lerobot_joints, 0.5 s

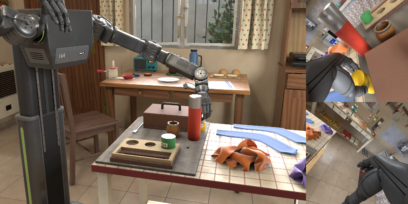R joints 25 116 0 124 105 -66 33, 398 -350 1284, 0 0 -100, 100 0 0, 81, tips 13 -10 103, 18 89 104, 3 90 105, -11 90 102, -24 88 86. L joints 56 47 -74 48 119 -54 -81, 575 357 858, 1 1 -100, -50 87 0, 35, tips 14 -16 104, 18 -63 105, 3 -64 105, -11 -57 102, -23 -59 92. Torso joints 812. Base. Camera 1036 -952 1305, -47 84 -26, 88 48 0
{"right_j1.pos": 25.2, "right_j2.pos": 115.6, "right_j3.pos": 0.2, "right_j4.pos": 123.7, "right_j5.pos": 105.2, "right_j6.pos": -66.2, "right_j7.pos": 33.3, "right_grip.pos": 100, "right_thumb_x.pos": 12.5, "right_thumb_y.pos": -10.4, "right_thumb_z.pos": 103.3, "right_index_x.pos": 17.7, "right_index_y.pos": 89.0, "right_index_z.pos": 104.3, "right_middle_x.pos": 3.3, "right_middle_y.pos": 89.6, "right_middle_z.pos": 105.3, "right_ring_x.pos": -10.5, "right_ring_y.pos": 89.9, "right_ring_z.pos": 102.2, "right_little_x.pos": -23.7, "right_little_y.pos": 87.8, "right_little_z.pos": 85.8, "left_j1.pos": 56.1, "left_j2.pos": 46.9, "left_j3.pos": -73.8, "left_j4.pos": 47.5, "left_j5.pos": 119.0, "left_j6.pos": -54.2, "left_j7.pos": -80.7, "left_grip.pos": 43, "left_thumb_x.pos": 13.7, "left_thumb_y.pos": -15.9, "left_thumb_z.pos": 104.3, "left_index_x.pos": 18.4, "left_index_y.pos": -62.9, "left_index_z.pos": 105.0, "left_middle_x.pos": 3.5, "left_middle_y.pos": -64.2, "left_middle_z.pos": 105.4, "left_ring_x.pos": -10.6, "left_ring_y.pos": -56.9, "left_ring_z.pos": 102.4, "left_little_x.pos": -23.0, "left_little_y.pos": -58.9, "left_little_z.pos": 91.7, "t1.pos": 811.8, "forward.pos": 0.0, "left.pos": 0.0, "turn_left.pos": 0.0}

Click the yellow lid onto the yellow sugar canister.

{"right_j1.pos": 25.2, "right_j2.pos": 115.6, "right_j3.pos": 0.2, "right_j4.pos": 123.7, "right_j5.pos": 105.2, "right_j6.pos": -66.2, "right_j7.pos": 33.3, "right_grip.pos": 100, "right_thumb_x.pos": 12.5, "right_thumb_y.pos": -10.3, "right_thumb_z.pos": 103.3, "right_index_x.pos": 17.8, "right_index_y.pos": 89.0, "right_index_z.pos": 104.3, "right_middle_x.pos": 3.3, "right_middle_y.pos": 89.6, "right_middle_z.pos": 105.3, "right_ring_x.pos": -10.6, "right_ring_y.pos": 89.9, "right_ring_z.pos": 102.2, "right_little_x.pos": -23.7, "right_little_y.pos": 87.8, "right_little_z.pos": 85.8, "left_j1.pos": 54.6, "left_j2.pos": 44.9, "left_j3.pos": -72.7, "left_j4.pos": 44.1, "left_j5.pos": 119.7, "left_j6.pos": -53.9, "left_j7.pos": -83.7, "left_grip.pos": 24, "left_thumb_x.pos": 15.3, "left_thumb_y.pos": -43.9, "left_thumb_z.pos": 95.3, "left_index_x.pos": 17.3, "left_index_y.pos": -47.7, "left_index_z.pos": 101.1, "left_middle_x.pos": 4.0, "left_middle_y.pos": -54.2, "left_middle_z.pos": 102.6, "left_ring_x.pos": -10.5, "left_ring_y.pos": -55.0, "left_ring_z.pos": 101.7, "left_little_x.pos": -23.0, "left_little_y.pos": -58.7, "left_little_z.pos": 91.7, "t1.pos": 811.8, "forward.pos": 0.0, "left.pos": 0.0, "turn_left.pos": 0.0}
